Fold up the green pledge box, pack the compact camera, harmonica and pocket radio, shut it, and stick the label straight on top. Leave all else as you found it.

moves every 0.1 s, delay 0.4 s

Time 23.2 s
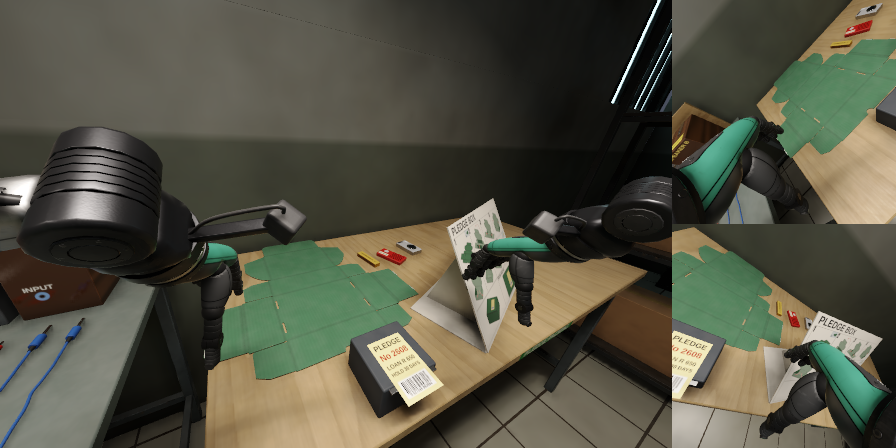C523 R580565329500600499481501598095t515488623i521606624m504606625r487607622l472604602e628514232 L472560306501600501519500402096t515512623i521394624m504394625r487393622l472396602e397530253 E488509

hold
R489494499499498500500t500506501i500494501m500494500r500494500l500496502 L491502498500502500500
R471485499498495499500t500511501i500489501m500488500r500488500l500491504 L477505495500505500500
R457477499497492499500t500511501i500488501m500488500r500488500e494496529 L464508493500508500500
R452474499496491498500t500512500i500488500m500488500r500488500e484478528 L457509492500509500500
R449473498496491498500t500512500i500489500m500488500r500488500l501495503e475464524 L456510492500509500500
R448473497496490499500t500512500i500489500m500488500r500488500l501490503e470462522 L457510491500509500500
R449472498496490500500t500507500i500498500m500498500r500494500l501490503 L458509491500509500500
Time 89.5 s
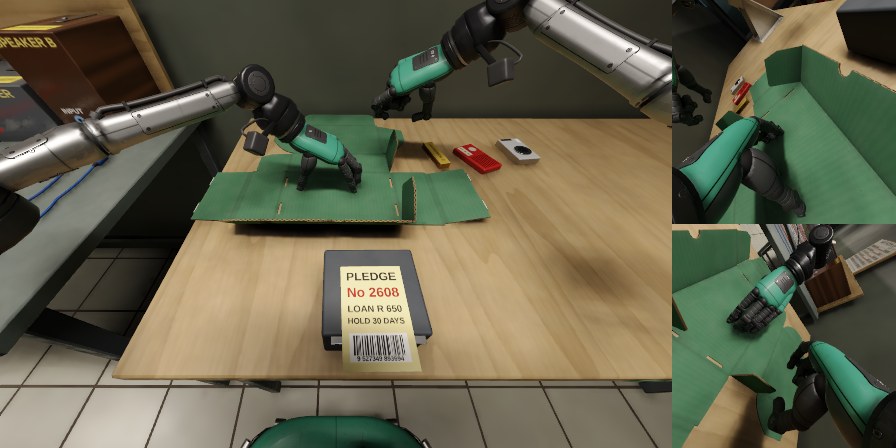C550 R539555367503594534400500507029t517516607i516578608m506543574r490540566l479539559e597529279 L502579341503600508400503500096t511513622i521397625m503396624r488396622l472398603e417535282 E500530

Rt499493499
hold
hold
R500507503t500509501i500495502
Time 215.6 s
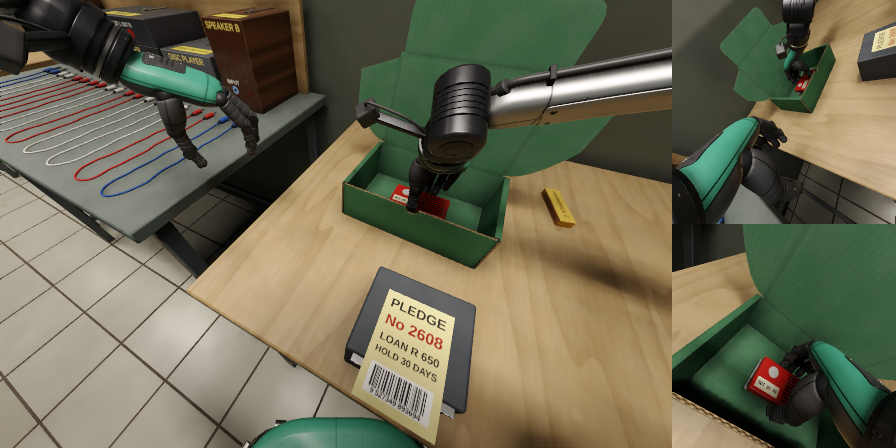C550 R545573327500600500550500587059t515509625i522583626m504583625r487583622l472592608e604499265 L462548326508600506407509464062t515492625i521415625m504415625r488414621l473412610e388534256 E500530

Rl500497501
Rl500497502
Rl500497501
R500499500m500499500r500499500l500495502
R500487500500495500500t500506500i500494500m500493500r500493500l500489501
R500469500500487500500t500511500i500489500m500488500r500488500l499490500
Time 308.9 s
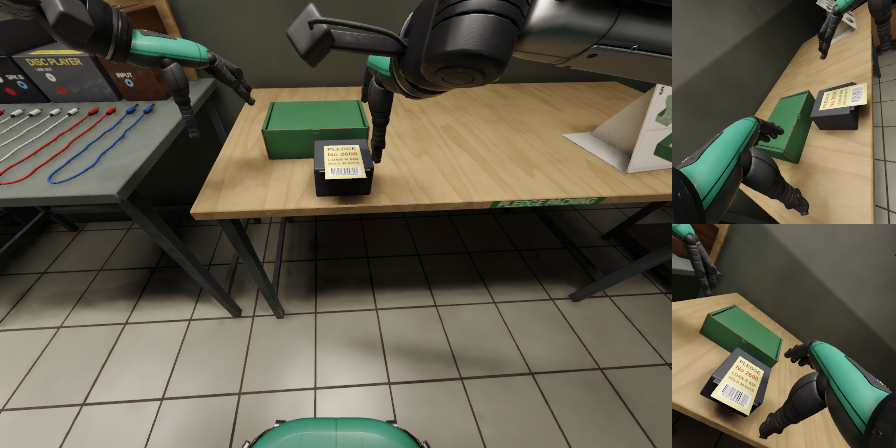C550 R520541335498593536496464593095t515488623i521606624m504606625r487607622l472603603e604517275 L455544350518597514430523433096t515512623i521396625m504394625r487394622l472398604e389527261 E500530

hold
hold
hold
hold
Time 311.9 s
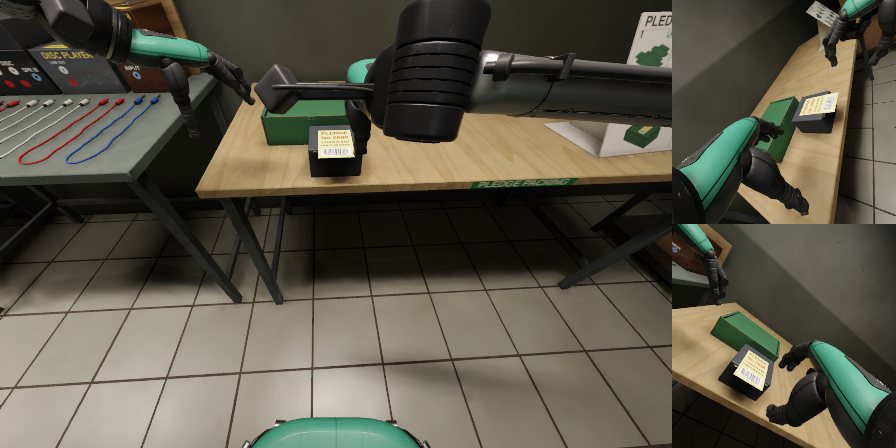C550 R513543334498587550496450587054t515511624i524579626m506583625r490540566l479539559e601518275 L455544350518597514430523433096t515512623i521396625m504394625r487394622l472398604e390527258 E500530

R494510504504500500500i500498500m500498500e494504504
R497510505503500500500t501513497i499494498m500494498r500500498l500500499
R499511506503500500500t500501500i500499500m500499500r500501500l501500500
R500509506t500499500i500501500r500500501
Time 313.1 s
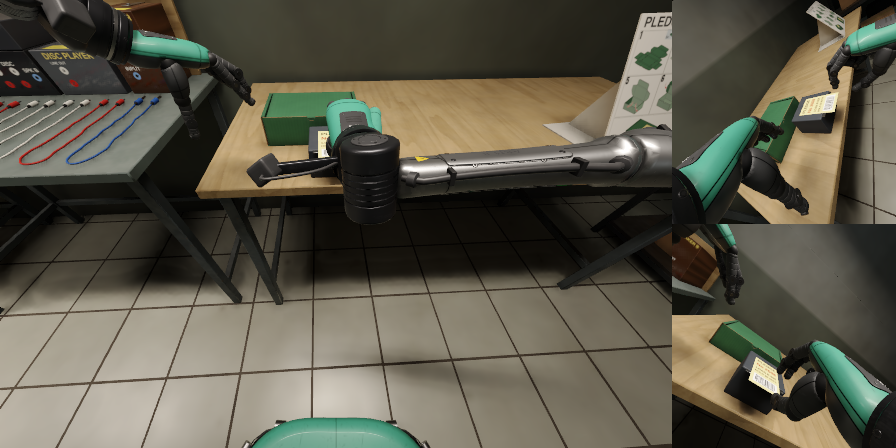C550 R506553339497577564496436577028t515525624i524568625m506569625r490540566l478539560e594524280 L455544350518597514430523433096t515512623i521396625m504394625r487394622l472398604e390527258 E500530

R499529507514500501500e493518505
R498529514513500500500
R498517521508500500500
R499507522
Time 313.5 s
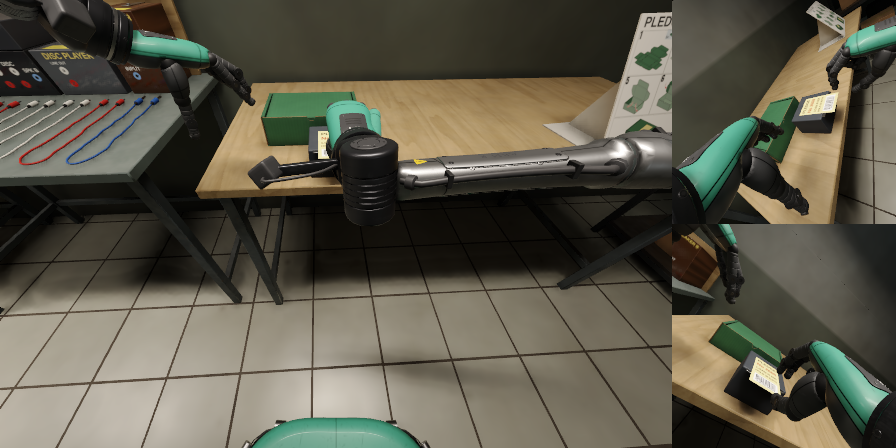C550 R506554339497576565497435576028t515525624i524568625m506569625r490540566l478539560e594524280 L455544350518597514430523433096t515512623i521396625m504394625r487394622l472398604e390527258 E500530

R499502517
R499500509501500500500
R500500503
hold
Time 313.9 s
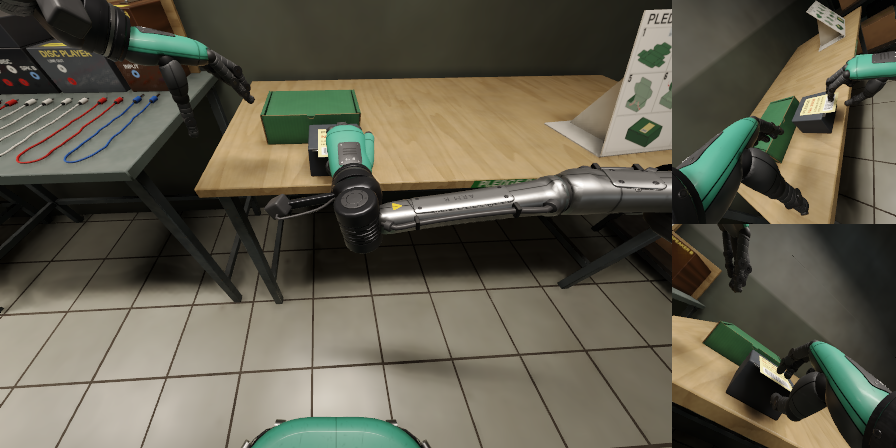C550 R506563346497565576497424565029t515525624i524568625m506569625r490540566l478539560e591530281 L455543350518597514430523433096t515512623i521396625m504394625r487394622l472398604e390527258 E500530

hold
Rt500501500i500498500m500497500
Rt500504500i500496500m500495500
Rm500495500
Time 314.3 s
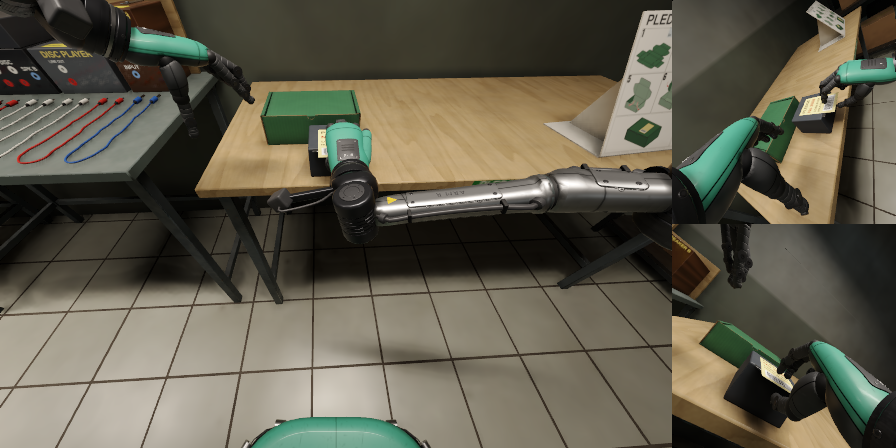C550 R505563350497564577497423564029t515525624i524568625m506569625r490540566l478539560e590532282 L455543350518597514430523433096t515512623i521396625m504394625r487394622l472398604e390527258 E500530

Ri500496500m500495500
Rt500503500i500496500m500495500
Ri500496500m500495500
R500499500t500503500i500496500m500495500
Rt500503500i500496500m500495500
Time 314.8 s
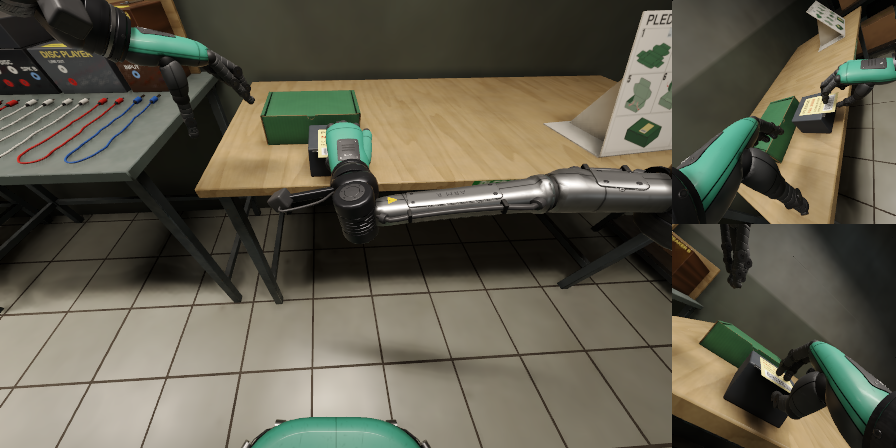C550 R505563350497564577497423564021t515528624i524565625m506564625r490540566l478539560e590532282 L455543350518597514430523433096t515512623i521396625m504394625r487394622l472398604e390527258 E500530

Rt500503500i500496500m500495500
Rt500503500i500496500m500499499
Rt500503500i500495500m500500499
Rt500504500i500495500
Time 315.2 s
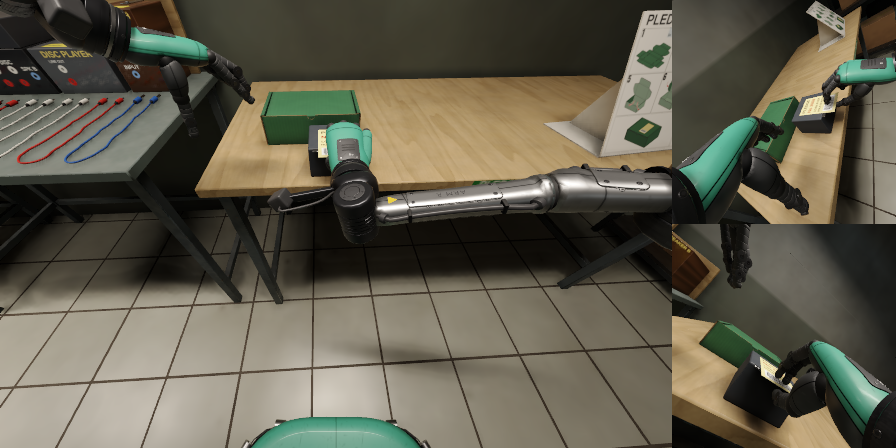C550 R506563350497564577497423564013t515531624i524560625m506558625r490540566l478539560e590532282 L455543350518597514430523433096t515512623i521396625m504394625r487394622l472398604e390527258 E500530

Rt500504500i500498500
Rt500505500i500500499
Rt500504499i499496499m500499500
Rt501508498i499493498m500497499r500500498l501500498
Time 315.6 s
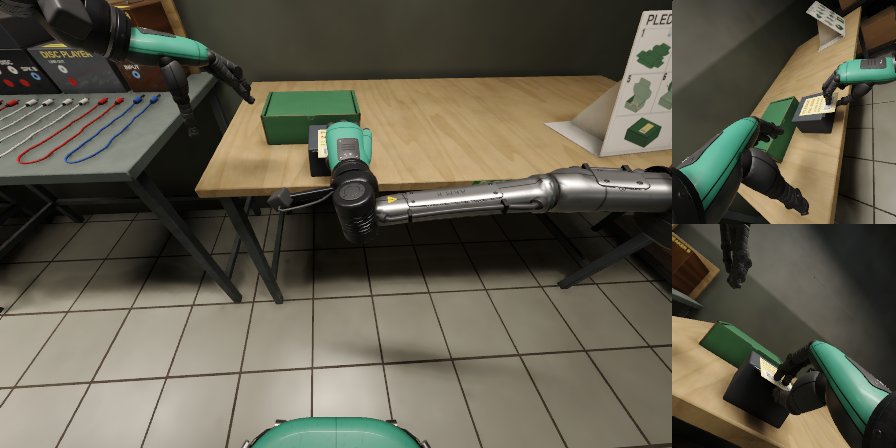C550 R505563350497564577497423564007t515534624i524555626m506556625r490540566l478539560e590532282 L455543350518597514430523433096t515512623i521396625m504394625r487394622l472398604e390527258 E500530

Rt501508497i498493498m500496498r500500497
Rt501507498m500496499r500500497l500500497
Rr500500497
Rt501506498i499494498r500501498
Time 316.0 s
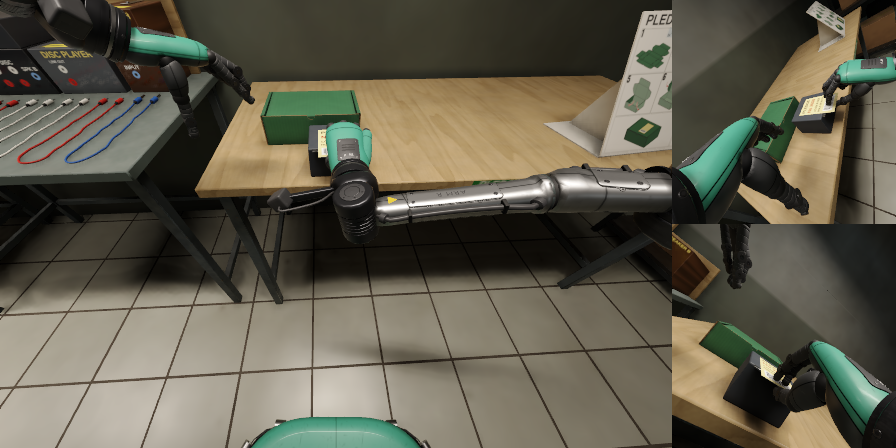C550 R505563350497564577497423564005t515535625i524555626m506556625r490540566l478539560e590532282 L455543350518597514430523433096t515512623i521396625m504394625r487394622l472398604e390527258 E500530

Rt501508497m499496498r500501498l500501499
R500501500t501509497i499493498l501501498
R500496499t501510497m499495498r500501498e499494500
R500490498t501510497i498492497
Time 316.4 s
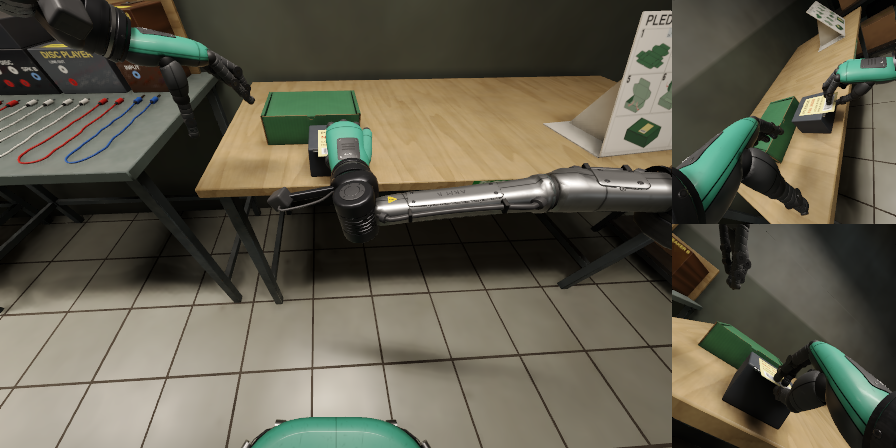C550 R505562350497564577497423564003t515536624i523554626m507555625r490540562l478539557e590532282 L455543350518597514430523433096t515512623i521396625m504394625r487394622l472398604e390527258 E500530

R500483496t501510497i498491497m500495498r500501498l500500499
R500477494t501510497i497490496m500495498l500500499
R500471491t501510497l500500498e505486497
R500469489t501512496i498492497m500494497r499500498l500501498e504484497
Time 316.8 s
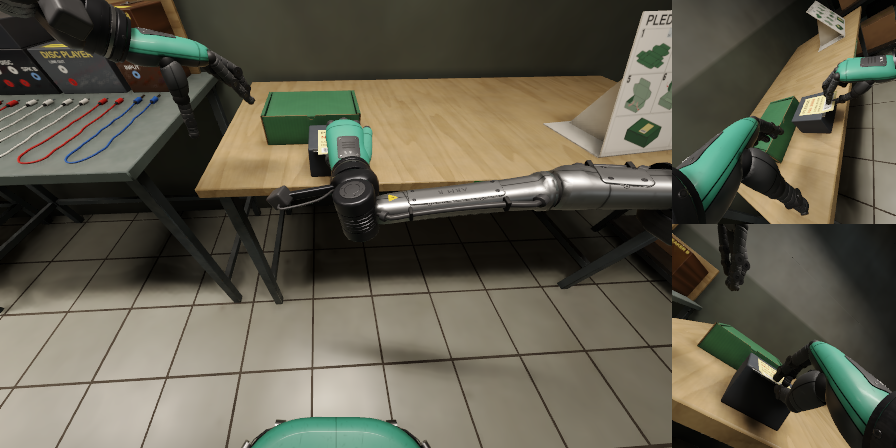C550 R506561350497564577497423564000t515539623i524553626m506554624r490541560l479540555e590531282 L455544350518597514430523433096t515512623i521396625m504394625r487394622l472398604e390527258 E500530

R501467486t502513495i498491497m499493496e506484496
R501466484t502514494i498490496m499492496r500501498e507484495
R500468490t502515494r500501499l500500499e504485496
R499471497500501500500e499487498
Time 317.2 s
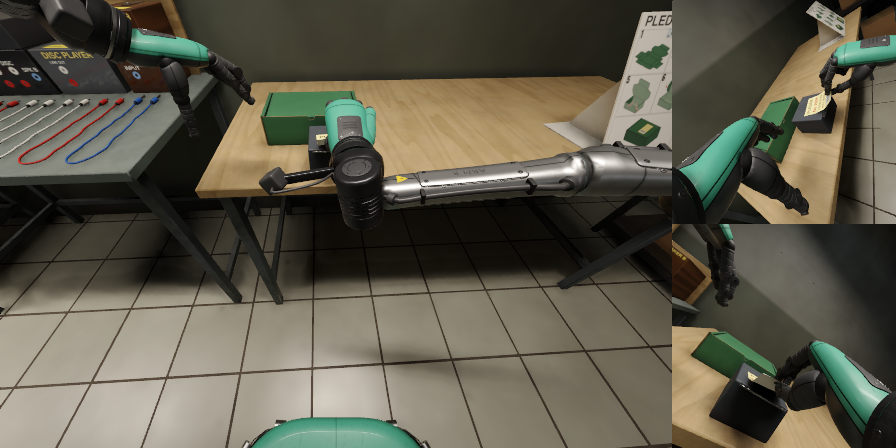C550 R506552348497564577497423564000t515541623i523550625m506553624r490542559l479541553e592527281 L455544350518597514430523433096t515512623i521396625m504394625r487394622l472398604e390527258 E500530

R499477502e499490499
R499481503500501500500
R500489501
R500495500
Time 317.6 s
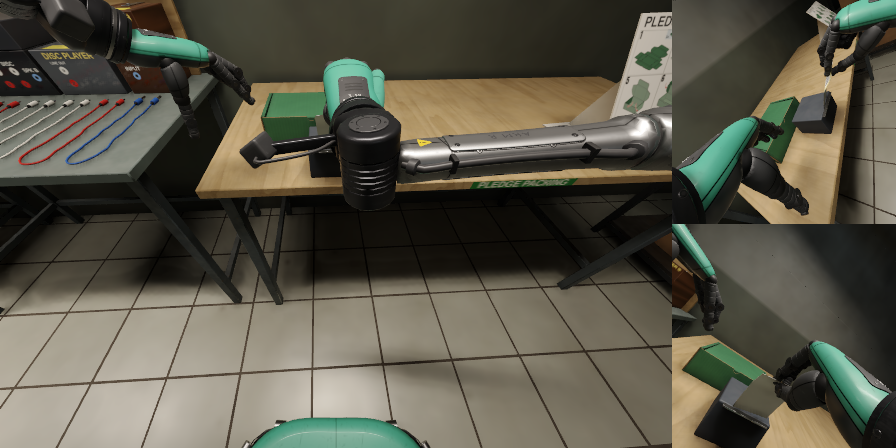C550 R506539343497564577497423564000t515540623i524550625m506552624r490543557l478541552e593520280 L455544350518597515430523433096t515512623i521396625m504394625r487394622l472398604e390527258 E500530

hold
hold
hold
B502500500
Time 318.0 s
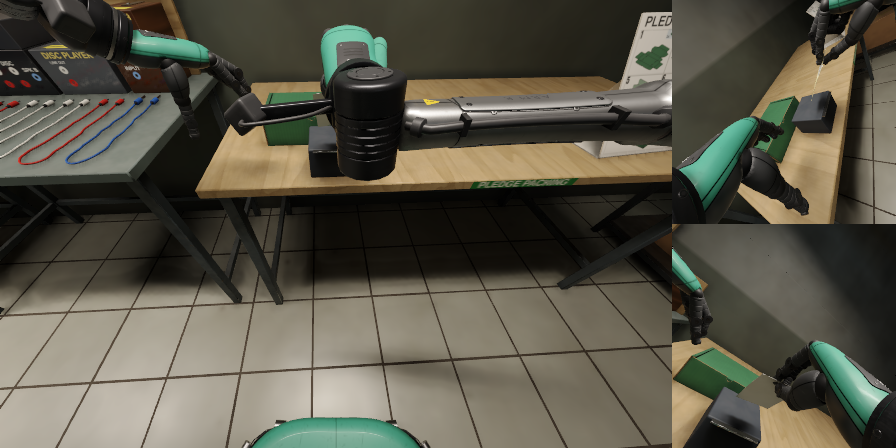C550 R506532343498564577498423564000t515540623i524550625m506552624r490543557l478541551e593517279 L455544350518597514430523433096t515512623i521396625m504394625r487394622l472398604e390527258 E500530

B507501500
B512502501
B516502501
R500501501 B520503501
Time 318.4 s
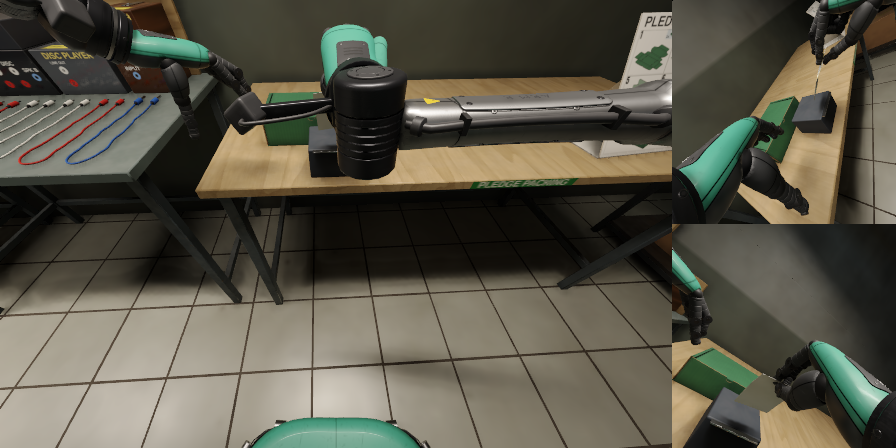C550 R506532343498564577498423564000t515540623i524550625m506552624r490543557l478541551e593517279 L455544350518597514430523433096t515512623i521396625m504394625r487394622l472398604e390527258 E500530

B525504501
B528504501
B531504502
B534505502
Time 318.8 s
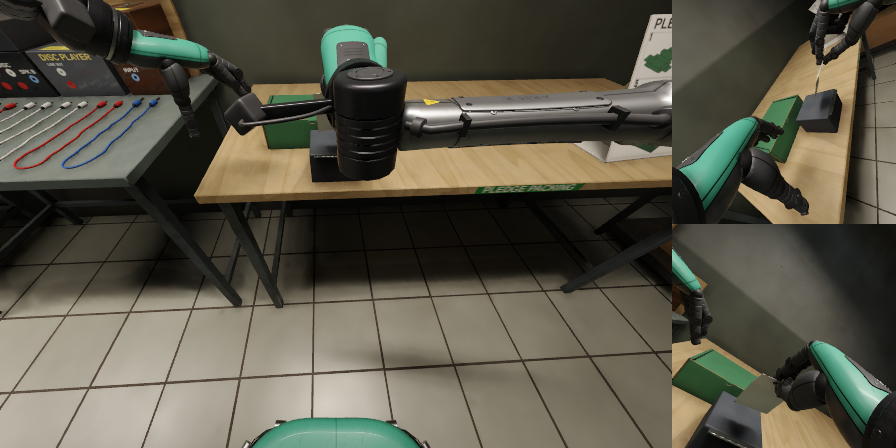C550 R506532343498564577498423564000t515540623i524550625m506552624r490543557l478541551e593517278 L455544350518597514430523433096t515512623i521396625m504394625r487394622l472398604e390527257 E500530

B536505502
B536505502
B536505502
B537506501
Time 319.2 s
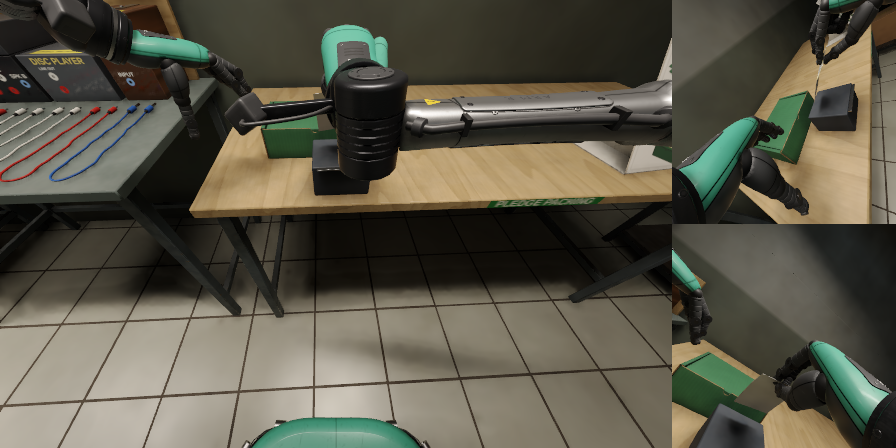C550 R506532343498564577498423564000t515540623i524550625m506552624r490543557l478541551e593517277 L455544350518597515430523433096t515512623i521396625m504394625r487394622l472398604e390527257 E500530

B536505501
B534505502
B532505502
B529504501
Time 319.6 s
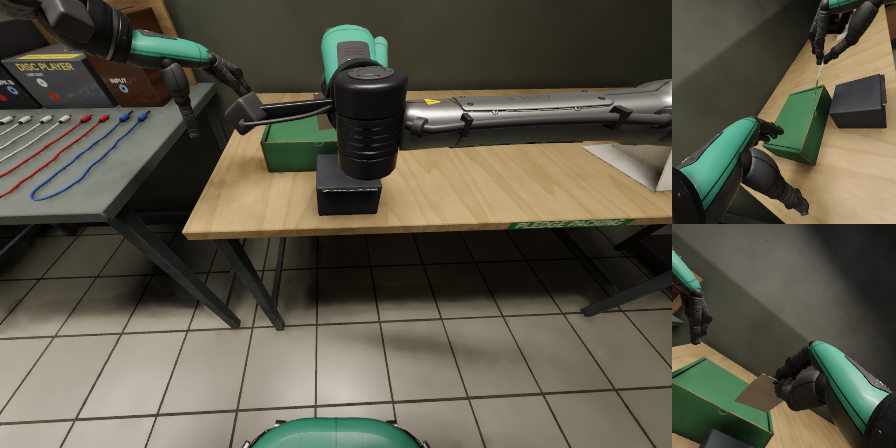C550 R506532343498564577498423564000t515540623i524550625m506552624r490543557l478541551e593517277 L455544350518597514430523433096t515512623i521396625m504394625r487394622l472398604e390527256 E500530

B525503501
B521503502
B518503501
B513502501
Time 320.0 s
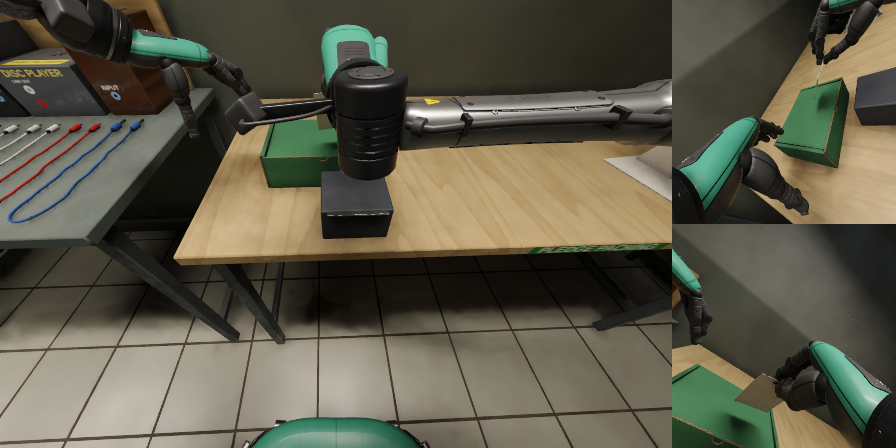C550 R506532343498564577498423564000t515540623i524550625m506552624r490543557l478541551e593517278 L455544350518597514430523433096t515512623i521396625m504394625r487394622l472398604e390527257 E500530

B508501500
hold
hold
hold
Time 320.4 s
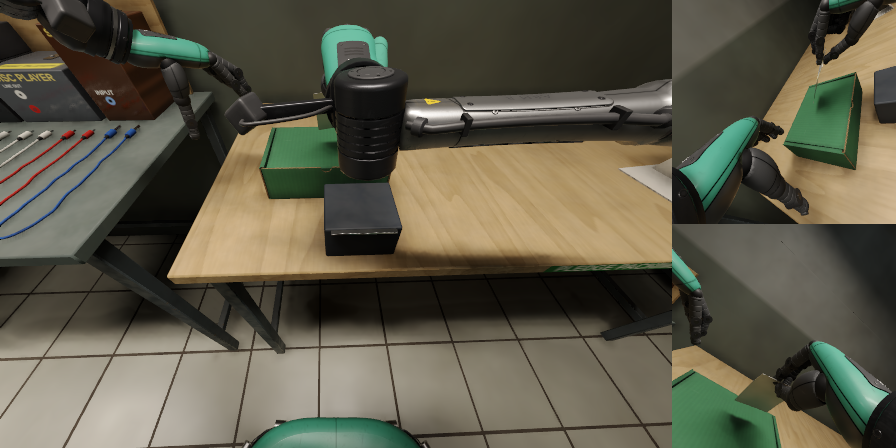C550 R506532343498564577498423564000t515540623i524550625m506552624r490543557l478541551e593517278 L455544350518597514430523433096t515512623i521396625m504394625r487394622l472398604e390527257 E500530

hold
hold
hold
hold
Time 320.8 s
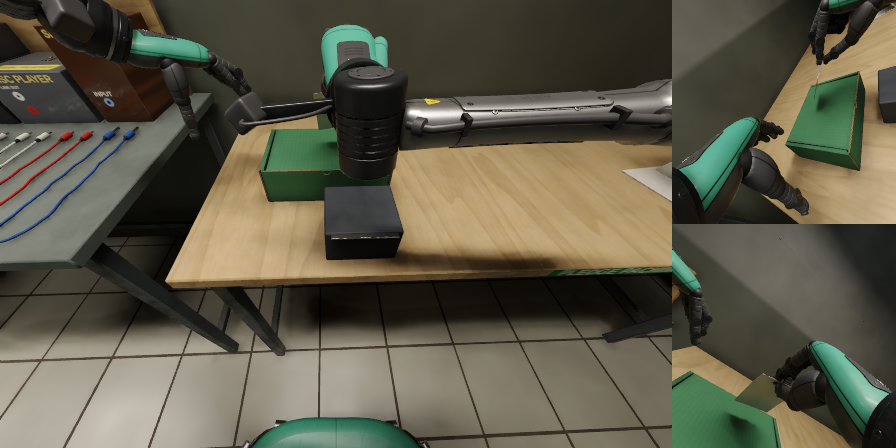C550 R506532343498564577498423564000t515540623i524550625m506552624r490543557l478541551e593517279 L455544350518597514430523433096t515512623i521396625m504394625r487394622l472398604e390527258 E500530

R500504512 L504500503499501502500t500496501i500503501m500503500r500504500l500504502
R499509524 L507501506498503503500t500490502i500509501m500509500r500509500l500508504
R500515525 L509502509498504504500t500487501i500511500m500512500r500512500l500511505
R500517517e496507503 L508502509498504504500t500488500m500512500r500512500l500511503
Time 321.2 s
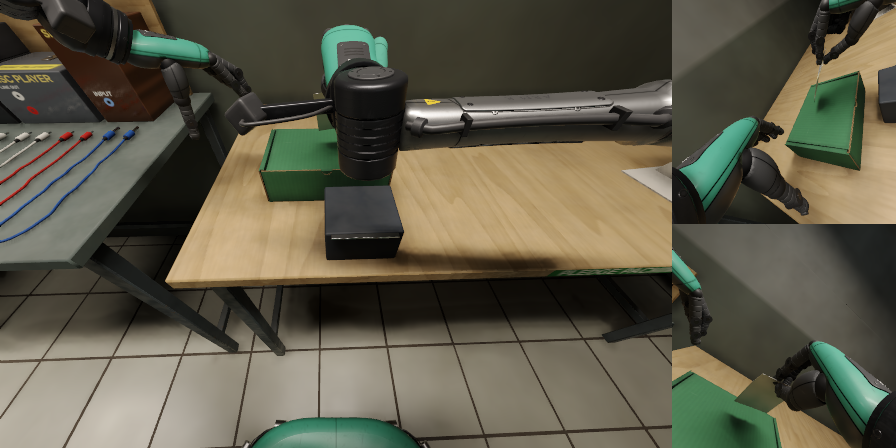C550 R506532343498564577498423564000t515540623i524550625m506552624r490543557l478541551e593517279 L455544350518597514430523433096t515512623i521396625m504394625r487394622l472398604e390527258 E500530

R500517508e497506502 L508500507498503503500t500492500i500504498m500512500r500512500l500512501
R500514503e497506502 L508500506498503503500i500506499m500512500r500512500l500512500
R500515498e500506501 L507501506498503503500t499497498i500512500m500512500r500512500l500510500
R500517495 L507502506498503503500t500492499i500512500m500512500r500512500l500512500
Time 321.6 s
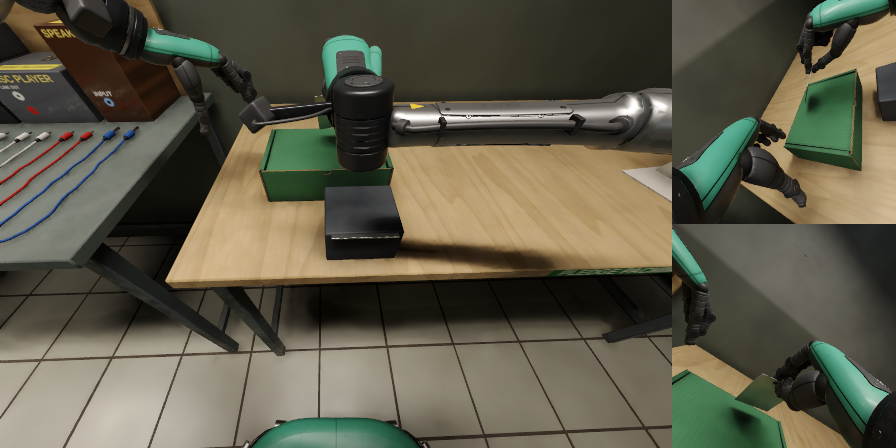C550 R506537352498565576498424564000t515540623i524550625m506552624r490543557l478541551e592520280 L458545353514598511426518435082t515502625i521407627m504404625r487404622l472409608e393526262 E500530

R500515492 L506500506499502502500t500489500i500512500m500512500r500512500l500512500
R500515491t501515495i497490496m500492496r500501499 L505500504499502502500t500488500i500512500m500512500r500512500l500511500
R500515492 L504500504499502502500t500488500i500512500m500512500r500512500l500505500
R500514494 L504500503499502502500t500489500i500512500m500512500r500511500l500504500
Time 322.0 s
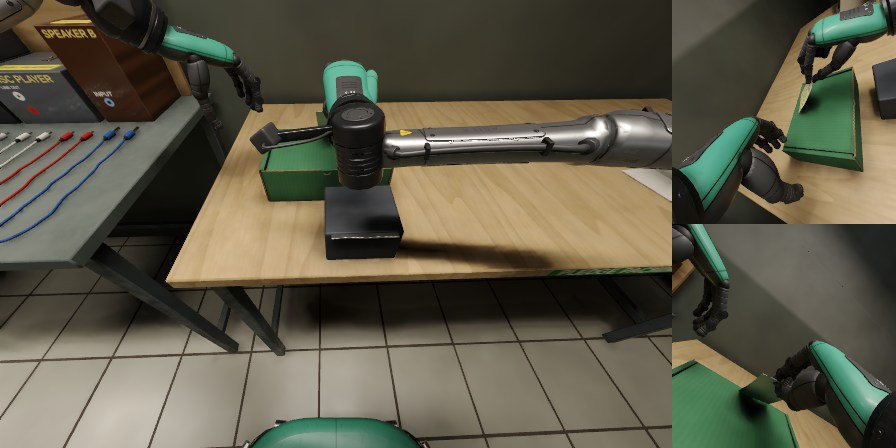C550 R505543353498564577498423564000t515540623i524550625m506552624r490543557l478541551e591522281 L461545356511599507423513438061t515494624i521417625m504419625r487420622l472424609e398525268 E500530

R501508496 L502500502t500489500i500510500m500505500r500505500
Lt500489500i500505500m500504500r500503500
Lt500497499i500503499m500503499
Lt501483495i500510497m500507498
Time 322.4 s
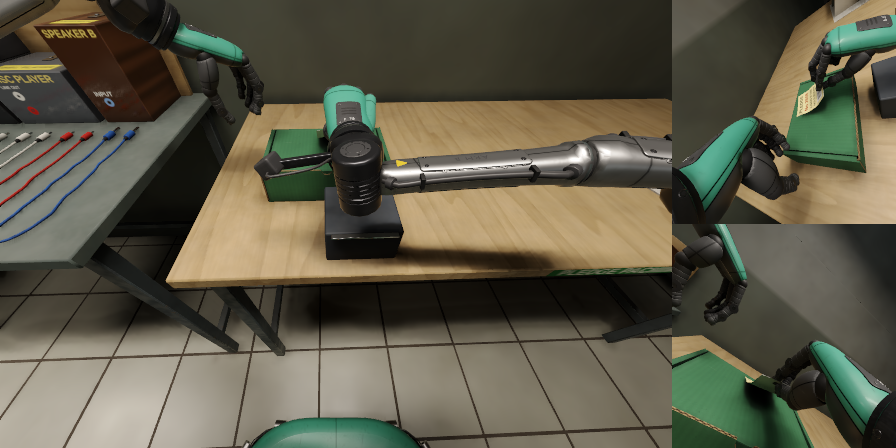C550 R505550349498564577498423564000t515540624i525549625m506552624r490543556l478541551e591526282 L463546358508600505420509440032t515480624i521432625m504435626r487435622l472436609e402524271 E500530

R500500500 Lt500497500i500501500m500501500
Lm500498501
Lt500501500i500499500m500499500
R500500501 Lt502485494i500509497m500504498
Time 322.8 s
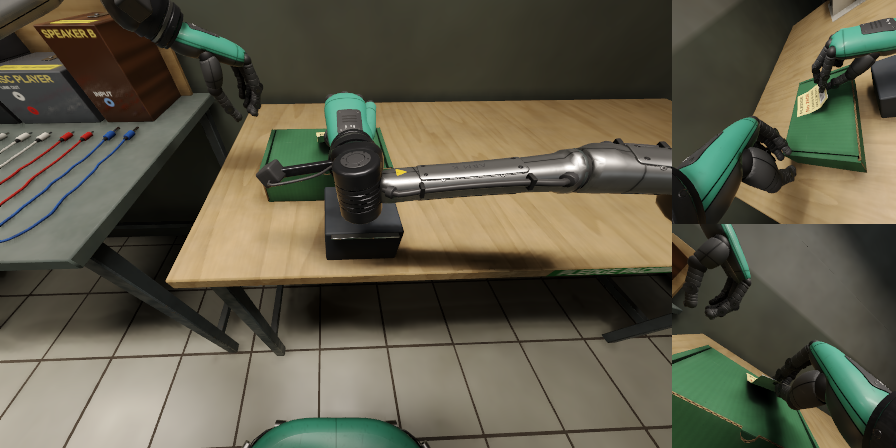C550 R506551349498564577498423564000t515540624i525549625m507552624r490544556l478541551e591527282 L463546358507600505420509441014t515470624i521440625m504441625r487440622l472438609e403524272 E500530

Lt500501501i500499501m500499500
hold
R500499499
hold
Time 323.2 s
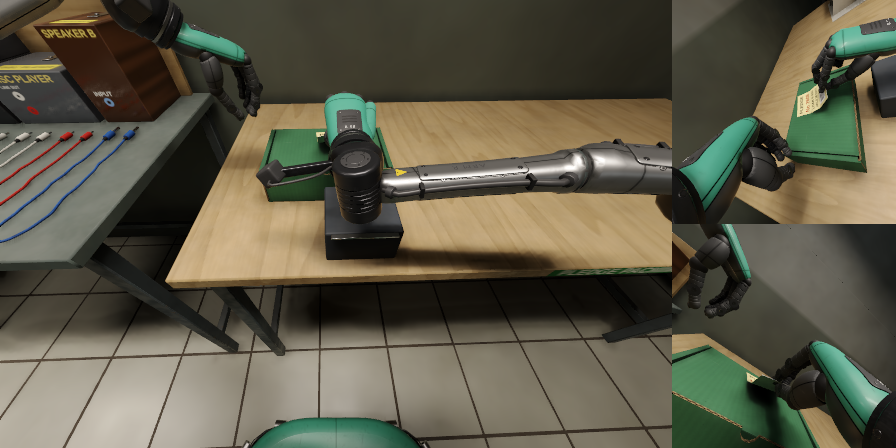C550 R506551349498564577498423564000t515540624i525549625m507552624r490544556l478541551e591527281 L463546358507600505420509441007t516464623i521443624m504442625r487440622l472438609e403524272 E500530

R500499500500502502500 L500499500
R500500500500504504500e494500503
R499500500500506506500
R500499500500507506500t502516493m499491495l500501500
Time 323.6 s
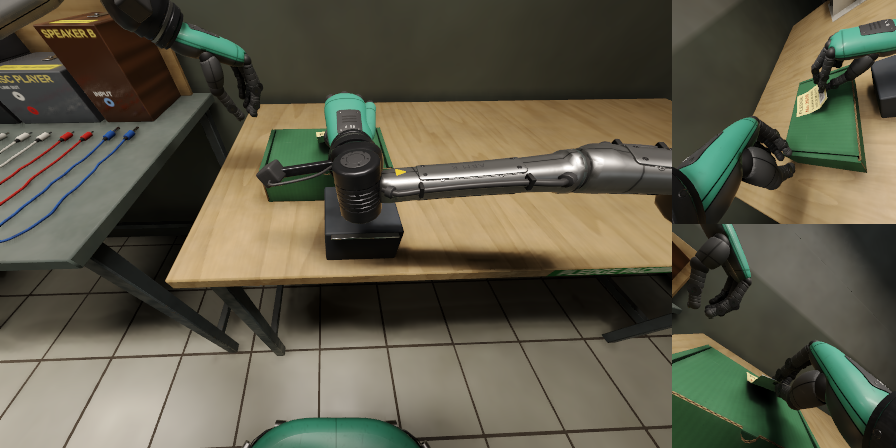C550 R506552349498564577498423564000t515540624i525549625m507552624r490544556l478541551e591527281 L463546358507600505420509441010t515466624i521441626m504440625r487440622l472438609e403524272 E500530

R500499499499506506500
R500500499499506506500
R500500500500505504500
hold
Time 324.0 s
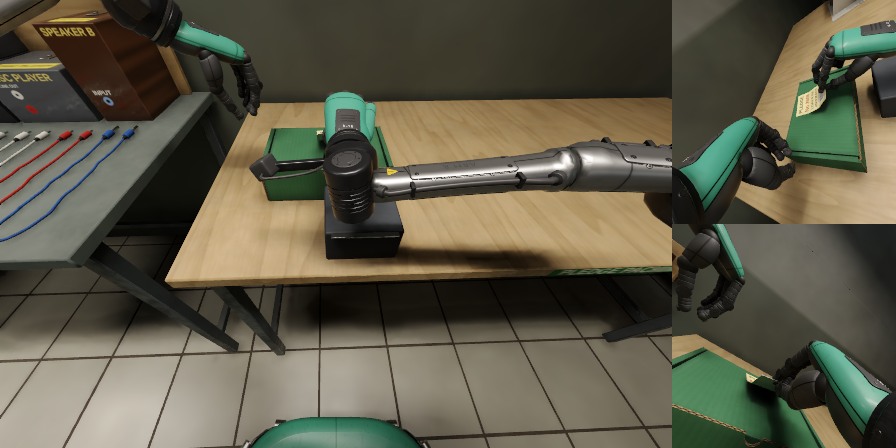C550 R506551349499564577507423564000t515540624i525549625m507552624r490544556l478541551e589527282 L463545358507600505420509441010t515466624i521441626m504440625r487440622l472438609e403524272 E500530

hold
hold
hold
hold
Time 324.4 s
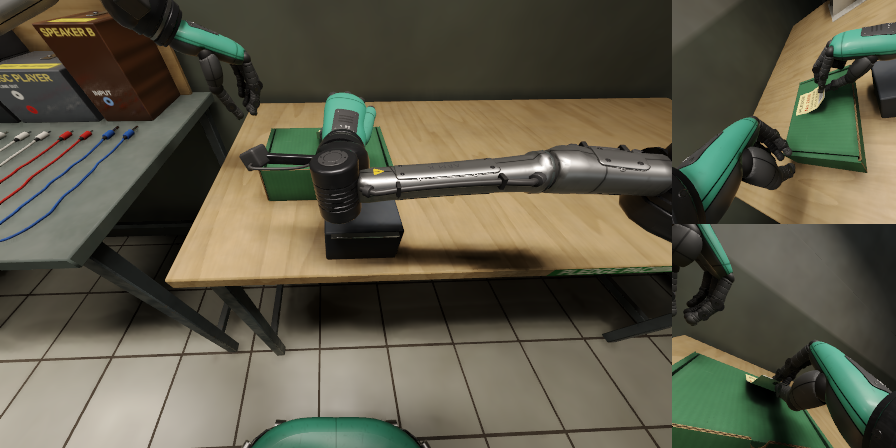C550 R506551349500564577517424563000t515540623i525549625m507552624r490544556l478542551e586529284 L463545358507600505420509441010t515466624i521441626m504440625r487440622l472438609e403524272 E500530

hold
R500499499
hold
hold
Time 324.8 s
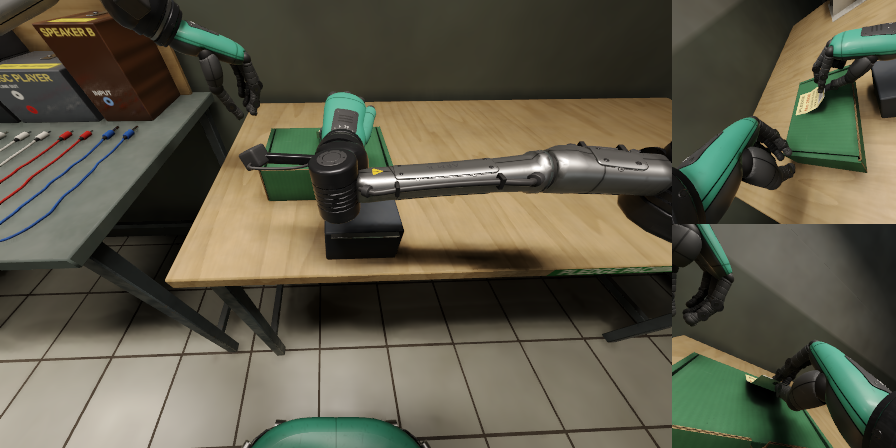C550 R506551349500564577517424563000t515540623i525549625m507552624r490544556l478542551e586529284 L463545358507600505420509441010t515466624i521441626m504440625r487440622l472438609e403524272 E500530

hold
R500499499500499501500 L517502504502499499500
R500499498500498501500 L535504509503498497500
R501500498500498500500t503515494i496490495 L547506511503497497500e519499514
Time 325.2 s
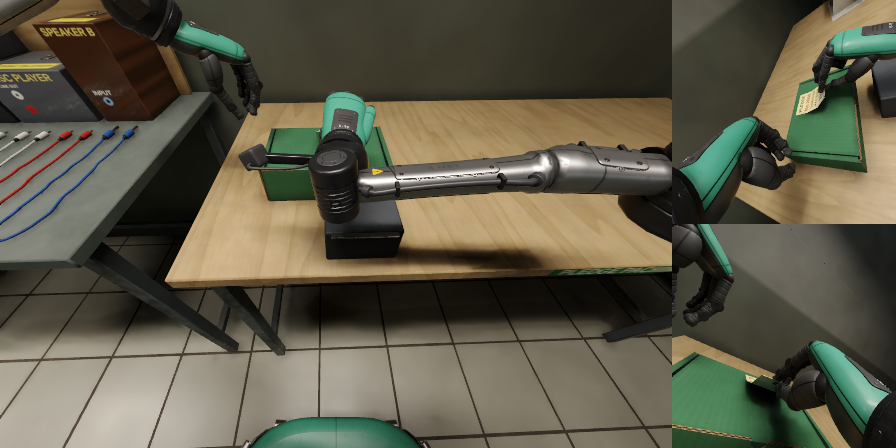C550 R505551349500564577517424563000t515540623i525549625m507552624r490544556l478542551e586529284 L463545358507600505420509441010t515466624i521441626m504440625r487440622l472438609e403524272 E500530

L549506512503497496500e521498514
L550505512504497496500e523499514
L549506512504497496500e525502515
L548505512504497496500e526502514
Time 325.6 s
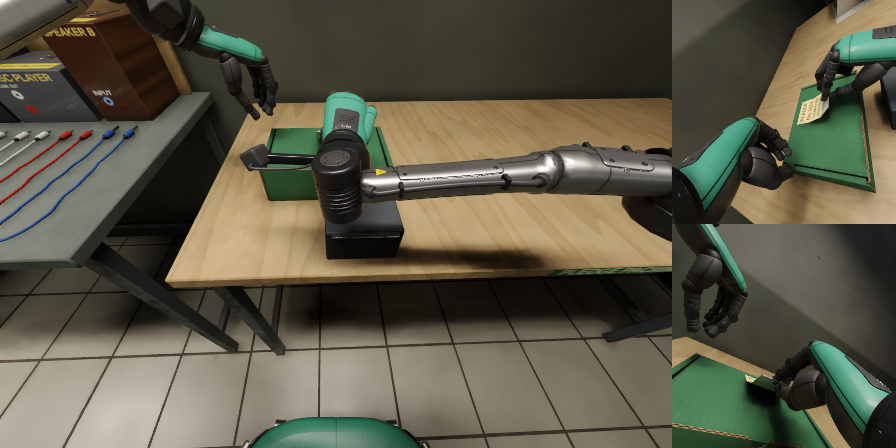C550 R505551348498564577516425564000t515540623i525549625m507552624r490544556l478542551e587529284 L473546361510599507421512440010t515466624i521441626m504440625r487440622l472438609e406524274 E500530

L544507511504497496500e525502513
L535511507503498497500
L524516504502499498500
L512518501
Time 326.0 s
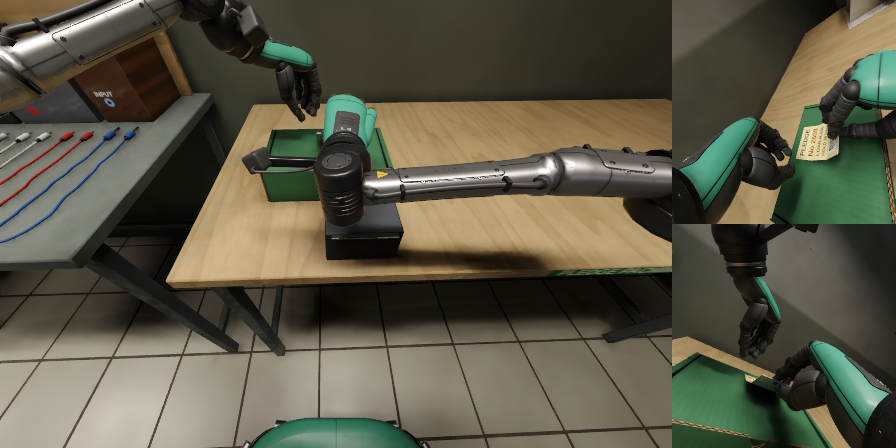C550 R505551348498564577516425564000t515540623i525549625m507552624r490544556l478542551e587529283 L494549366515598512425519437010t515466624i521441626m504440625r487440622l472438609e416524281 E500530

L503517499
L500509499
hold
L500500500
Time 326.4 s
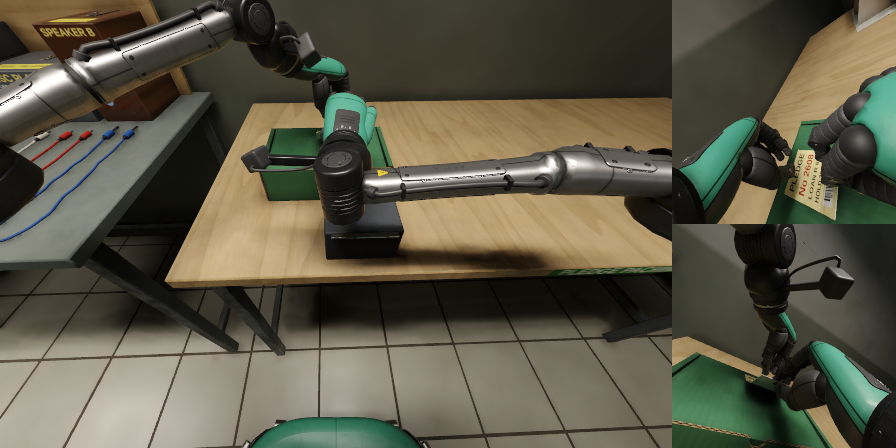C550 R505551348498564577516425564000t515540623i525549625m507552624r490544556l478542551e587529283 L507555369518597515427523436010t515466624i521441626m504440625r487440622l472438609e424526285 E500530

hold
hold
L500501500
L500503500
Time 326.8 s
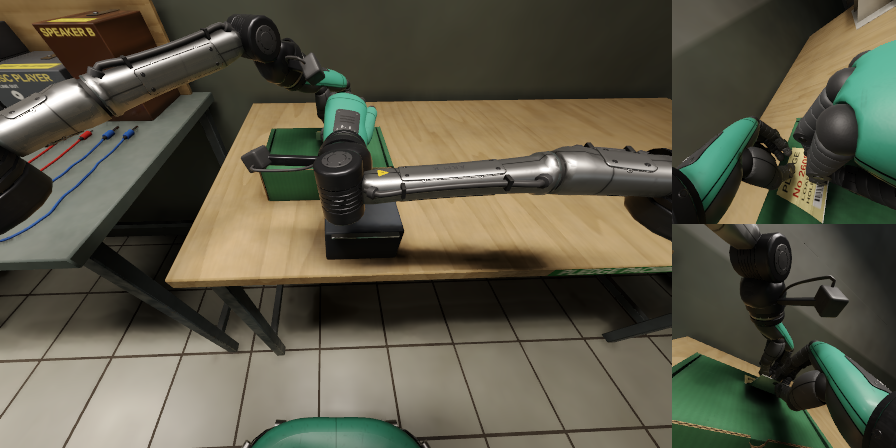C550 R505551348498564577516425564000t515540623i525549625m507552624r490544556l478542551e587529283 L508558368518597516427524436010t515466624i521441626m504440625r487440622l472438609e424528285 E500530

L500505499
L500506499t499500500
L500506500
hold
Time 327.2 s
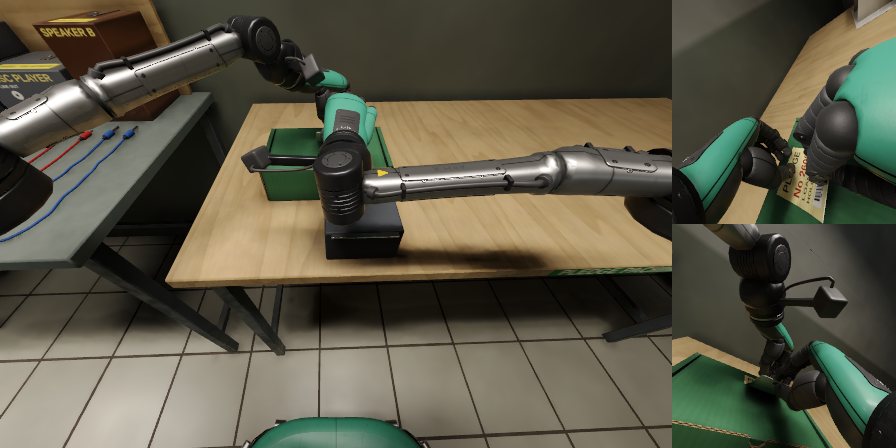C550 R505551348498564577516425564000t515540623i525549625m507552624r490544556l478542551e587529283 L508558369518597516427524436010t515466624i521441626m504440625r487440622l472438609e424528285 E500530

L500506501
Lt499503501
hold
hold
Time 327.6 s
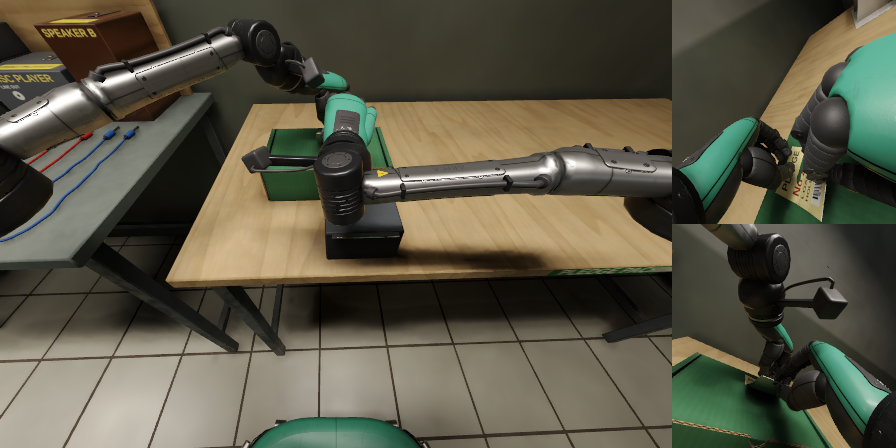C550 R506551348498564577515424564000t515540623i524549625m507552624r490544556l478542551e587529284 L507559368518597516427524436009t515464624i521441626m504440625r487440622l472438609e424529285 E500530

Rt502508497i498495498m499495497 Lt499504501
Rt499500500i500499500m500499500
Rt500499500i500501500m500501500
Rt500499500i500502500m500502500 Lt499505501
Rt500498500i500503500m500503500
Rt500498500i500503500m500503500
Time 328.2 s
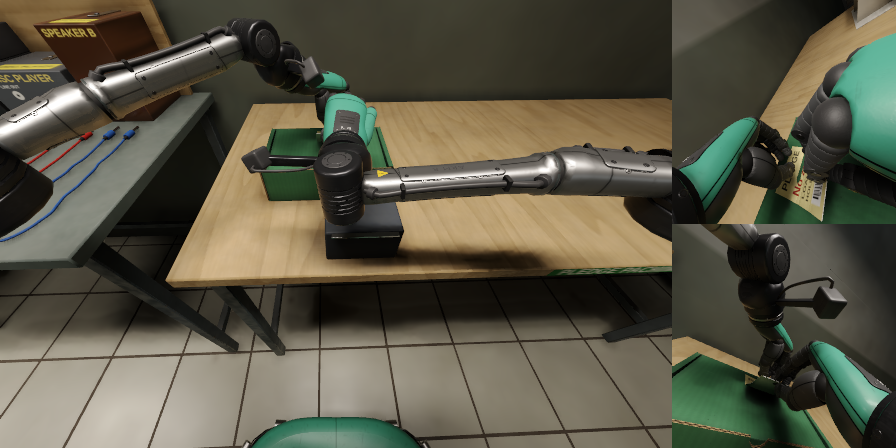C550 R505551348498564577515424564000t515540623i524549625m507552624r490544556l478542551e587529284 L507559368518597516427524436009t515464624i521441626m504440625r487440622l472438609e424529285 E500530

Rt500491500i501512500m500509500r500498503l501498502
Rt500489500i500511500r500499503l500499503
Rt501489500i499509500r500498506l501498505 Lt499505501
Rt501493500m500502501r500499503l500499503 Lt499506502
